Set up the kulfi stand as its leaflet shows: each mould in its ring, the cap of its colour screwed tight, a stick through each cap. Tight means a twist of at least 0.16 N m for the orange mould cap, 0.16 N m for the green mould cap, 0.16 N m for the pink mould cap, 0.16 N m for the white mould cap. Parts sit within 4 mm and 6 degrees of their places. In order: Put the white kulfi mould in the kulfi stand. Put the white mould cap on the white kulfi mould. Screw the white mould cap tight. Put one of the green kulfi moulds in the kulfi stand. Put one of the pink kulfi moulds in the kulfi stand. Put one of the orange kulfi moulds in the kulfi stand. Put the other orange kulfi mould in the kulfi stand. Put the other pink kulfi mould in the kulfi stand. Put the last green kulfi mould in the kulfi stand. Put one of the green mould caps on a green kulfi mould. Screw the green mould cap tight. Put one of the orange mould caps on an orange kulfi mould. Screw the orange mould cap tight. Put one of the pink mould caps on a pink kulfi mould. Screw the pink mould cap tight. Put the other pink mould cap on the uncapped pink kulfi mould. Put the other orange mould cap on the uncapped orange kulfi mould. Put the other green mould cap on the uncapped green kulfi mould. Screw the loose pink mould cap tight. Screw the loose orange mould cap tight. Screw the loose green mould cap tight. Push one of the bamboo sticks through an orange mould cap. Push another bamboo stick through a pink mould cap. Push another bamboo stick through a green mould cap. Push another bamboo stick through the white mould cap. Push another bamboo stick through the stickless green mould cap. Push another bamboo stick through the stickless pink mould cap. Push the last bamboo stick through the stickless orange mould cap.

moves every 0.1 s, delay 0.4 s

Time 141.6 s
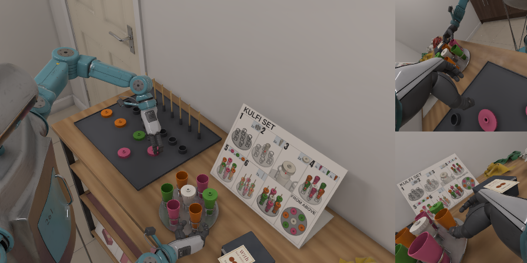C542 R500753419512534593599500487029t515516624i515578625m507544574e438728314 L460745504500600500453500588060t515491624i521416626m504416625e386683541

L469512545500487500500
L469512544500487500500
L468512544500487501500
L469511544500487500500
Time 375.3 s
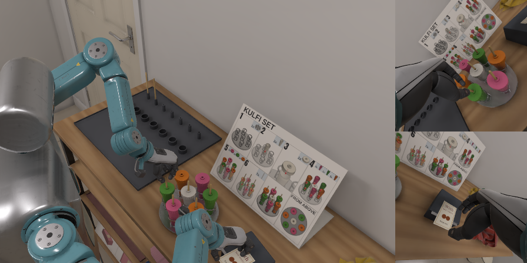C542 R524736385500600500595500531055t515512624i521582625m504582626e487679306 L478732451500600500413500451004t516467624i516440625m506456574e430652499

L493499549500498500500
L492503553500498500500t500503500e464505533
L492504554501498500500
L492503554501497500500
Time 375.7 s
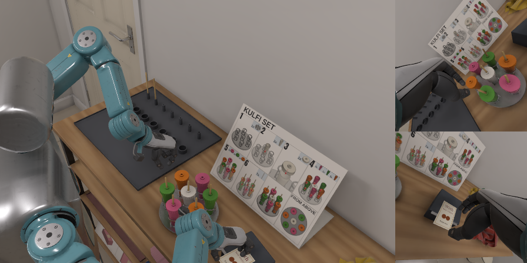C542 R523736385500600500595500531055t515512624i521582625m504582626e487678306 L477722458500600500413500450006t515468624i516439625m506456574e422645505

L492503554500497500500
L492504555500498500500e461510521
L492504554500498500500e463513518
L492504554500498500500e463521518
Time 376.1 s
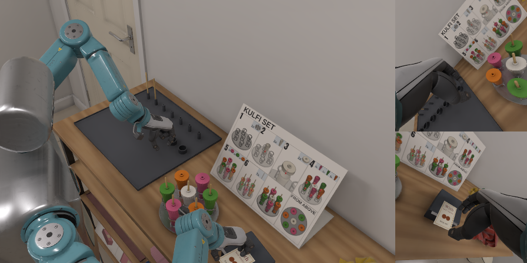C542 R523736385500600500595500531055t515512624i521582625m504582626e487678306 L473723480500600500415500448015t515474624i515432625m506456574e407648519

L491504554501497500500
L491504554501497500500
L492503554500498500500e474520508
L492504554500498500500
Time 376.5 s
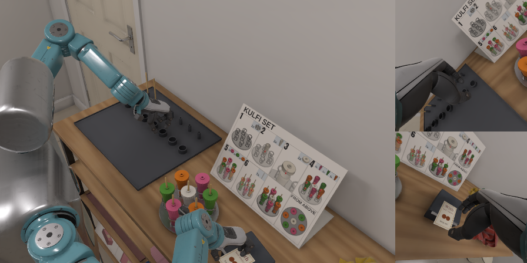C542 R523736385500600500595500531055t515512624i521582625m504582626e487678306 L470724503500600500417500445015t515474624i515432625m506456574e391653529

L492504555500497500500
L492504554
L492504554501498500500
L492504554501497500500
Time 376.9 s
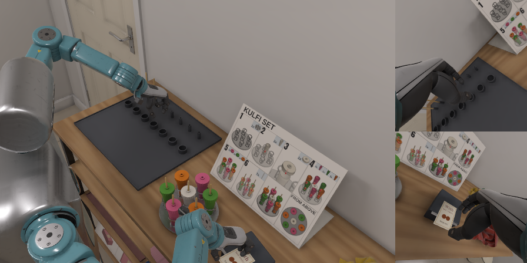C542 R524736385500600500595500531055t515512624i521582625m504582626e487679306 L466726526500600500419500442015t515474624i515432625m506456574e377662534

L492503554e498502500
L492503554500498500500
L493503554501498499500
L492504554501497500500
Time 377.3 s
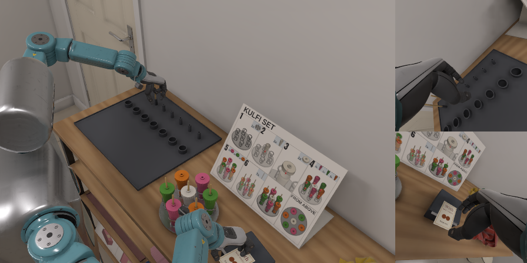C542 R524736385500600500595500531055t515512624i521582625m504582626e487679306 L463728550500600500420500439015t515474624i515432625m506456574e371667535

L492504551
L493503545501498500500
L495502535
L497501524501499499500
